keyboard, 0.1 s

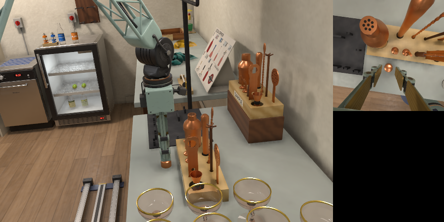R -51 547 857, 0 100 0, 8 0 -100, 52. Camera 613, -4 43 90, 100 8 0

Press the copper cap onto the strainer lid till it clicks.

-
